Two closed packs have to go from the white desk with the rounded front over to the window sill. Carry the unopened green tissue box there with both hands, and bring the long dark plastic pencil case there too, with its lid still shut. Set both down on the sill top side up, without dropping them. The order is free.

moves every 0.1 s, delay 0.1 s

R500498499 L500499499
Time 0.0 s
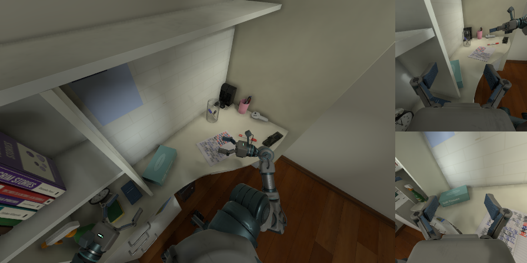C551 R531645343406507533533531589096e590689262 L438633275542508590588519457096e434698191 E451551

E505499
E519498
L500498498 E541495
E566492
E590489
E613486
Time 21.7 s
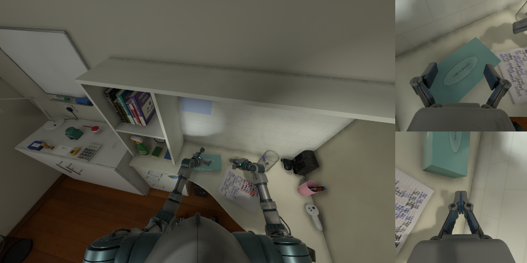C550 R564725361452565559494430572000e592695249 L517726368558562553568499426096e457697264 E500550

hold
L500498499500501500500
hold
hold
L502504501e499498505
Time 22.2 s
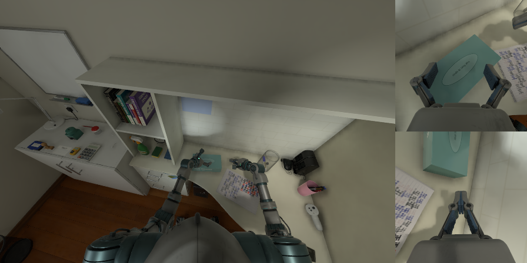C550 R564725361452565559494430572000e592695249 L517727368559562552567499425096e456697265 E500550

L506510504e501497508
L507513506
L507514505
L504511503
L501508500
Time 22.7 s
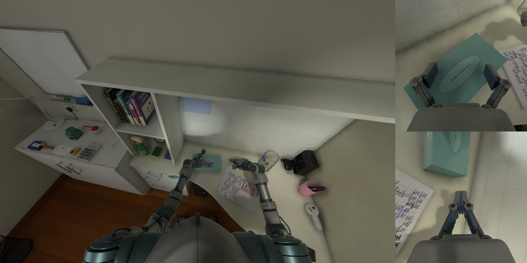C550 R564725361452565559494430572000e592695249 L521734371559562552566499425096e458695268 E500550

L499506499
L499506499
hold
hold
L499500500500497500500
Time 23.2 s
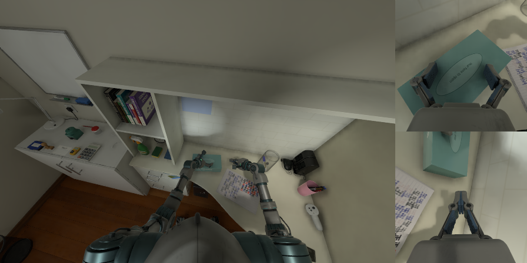C550 R564725362452565559494430572000e592695250 L521737371559562552566500425096e458695269 E500550

L498501502500494500500
L497501504500490500500
L497501505499487500500
L497501504499489500500
L497501502499492500500
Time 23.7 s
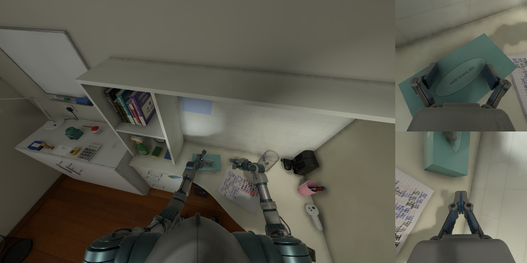C550 R564725362452565559494430572000e592695250 L520737374549561561578500437096e464695266 E500550

hold
hold
hold
L499501498499499499500
hold
L499500498
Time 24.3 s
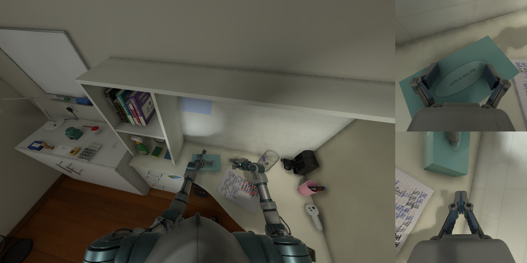C550 R564725362452565559494430572000e592695250 L520737374547561563580500440096e466694265 E500550

L498494498
L498484498e499500500
L497468496500503500500
L495459492500507500500
L491471488500511499500
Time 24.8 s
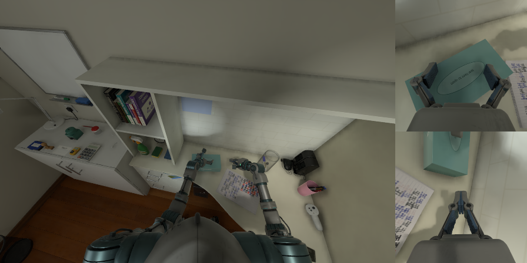C550 R564725361452565559494430572000e592695249 L519728373549562562579500438096e465695263 E500550

L490489486501513500500
L491504489501511500500
L494510493500507499500
L497508496
L499502498500501500500
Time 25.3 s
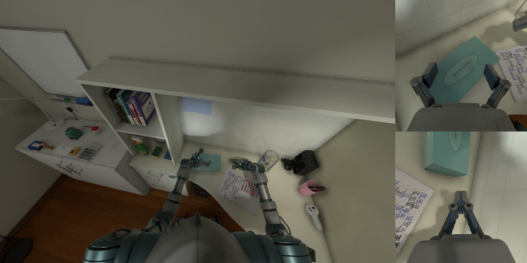C550 R564725361452565559494430572000e592695250 L516727368559561553567499426096e457697263 E500550

hold
hold
L503504502
L506510505
L508514506
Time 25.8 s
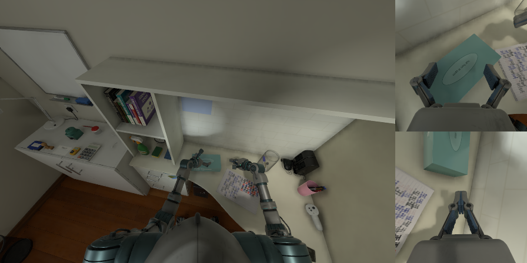C550 R564725362452565559494430572000e592695250 L517729369559562552567500425096e458697265 E500550

L507515506e501495511
L504513503
L500509501
L499507499
L499505499
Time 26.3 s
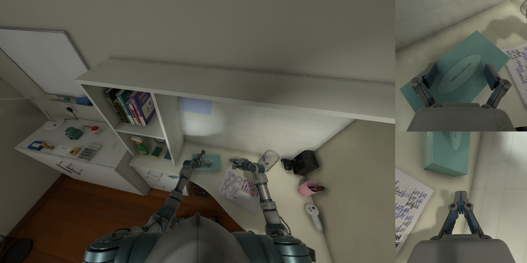C550 R564725361452565559494430572000e592695249 L519736371559562552567500426096e458696268 E500550

L499503499
hold
hold
L500501499499498499500
L502501501499495499500
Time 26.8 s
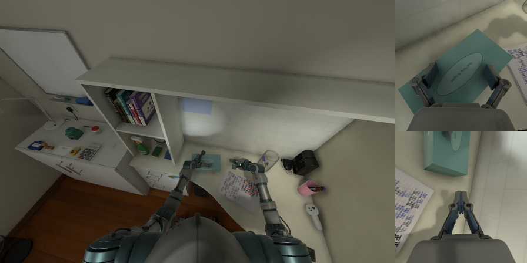C550 R564725362452565559494430572000e592695250 L519737372558561553567501426096e459696268 E500550

L503501502499492499500
L505500503498489499500
R500499499 L504500503498490499500
L503501501499493500500
L501501500
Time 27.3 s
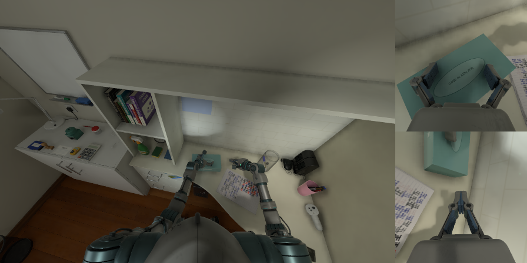C550 R564725362452565559494430572000e592695250 L521737374550561561578500437096e467694265 E500550

L500501499499499499500
hold
hold
L496495499
L491489498499501500493
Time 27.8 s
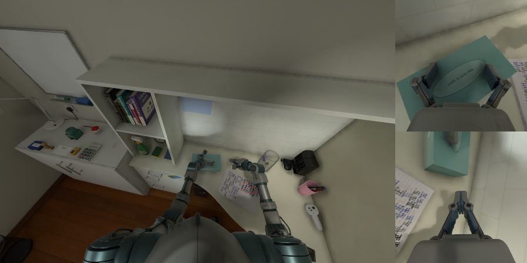C550 R564725362452565559494430572000e592695250 L521737374548561562579500439096e467694265 E500550

R498499499501501500500 L483478491502503502500
L477471482504506505482e480511484
R497499498500501499500 L473468474506509508500e473513480
R496500499 L473468469508511510487e471512479
R496501499500501500500 L473470467508511511500e469511480
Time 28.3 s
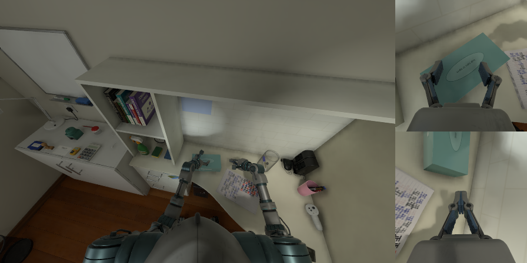C550 R563726361454565560495430571000e591695249 L511724365549562562572511432076e456700255 E500550

R497501499500502500500 L474471469508511511486
R497501499500502500500 L475475472508512511500
R496502499500502500500 L476480477508512511486
R495503499500503500500 L476487484508512511500
R495503499500503500500 L477493490508512511486
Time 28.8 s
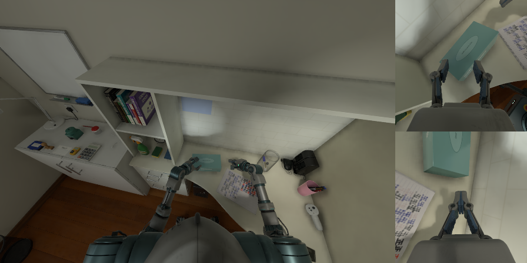C550 R562728362456565561497430572000e589696248 L497712351549562561552536422046e438703248 E500550

R495502499500502500500 L479500497507512511500
R496502499501502500500 L480505503508511511486
R496502499501502500500e491503498 L481512510508511511500
R497501499500502500500 L483518515508511511486
R497501499 L484522519508511511500
